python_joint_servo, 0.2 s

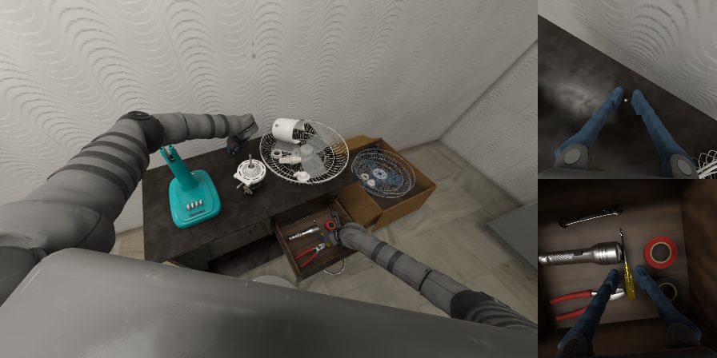R joints 18 38 -64 82 45 -47 -153, 430 -221 34, 29 19 -94, 54 -84 0, 32. L joints 77 25 -107 65 -149 86 85, 691 291 301, 29 42 -86, 82 -57 0, 18. Camera 92 12 942, 57 9 -81, 16 -99 0
right.servo_j([0.313, 0.670, -1.113, 1.423, 0.783, -0.822, -2.665])
right.gripper.move(0.032)
left.servo_j([1.349, 0.431, -1.867, 1.136, -2.599, 1.502, 1.476])
left.gripper.move(0.018)

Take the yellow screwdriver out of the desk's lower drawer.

right.servo_j([0.322, 0.630, -1.123, 1.346, 0.773, -0.778, -2.697])
left.servo_j([1.347, 0.427, -1.882, 1.129, -2.586, 1.484, 1.489])
